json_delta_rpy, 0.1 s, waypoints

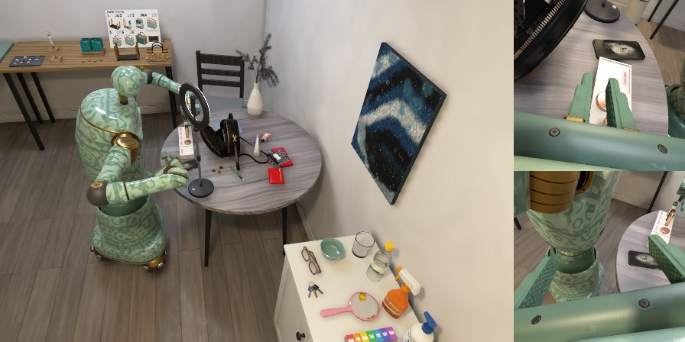R 253 -351 295, -30 88 -37, 86 42 30, 110. L 460 163 135, -8 -89 -45, -100 7 3, 17. Base. Camera 279 -1529 1306, 25 69 -68, 95 -29 5

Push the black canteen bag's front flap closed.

{"right": {"position": {"x": 0.1, "y": 0.1, "z": 0.5}}, "left": {"position": {"x": 5.5, "y": -52.8, "z": -2.1}, "rotation": {"roll": 7.7, "pitch": -1.6, "yaw": 3.9}, "grip": 0.13}, "base": {"forward": 0.0, "left": 0.9, "turn_left": 0.0}}
